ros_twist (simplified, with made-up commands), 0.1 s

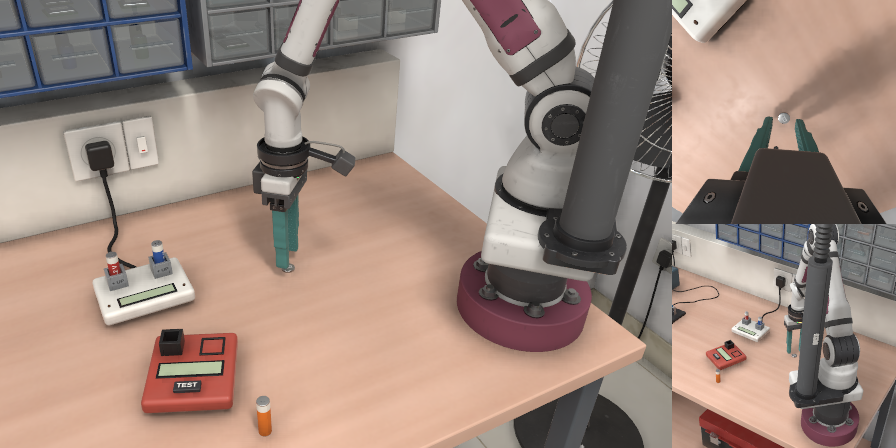R 332 16 32, 0 0 -100, 5 -100 0, 33. Camera 49 711 567, 24 -80 -55, -95 -30 1

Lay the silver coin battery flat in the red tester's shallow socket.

twist: {linear: {x: 0.001, y: 0.000, z: -0.040}, angular: {x: 0.00, y: 0.00, z: 0.00}}
gripper: {position: 0.033}
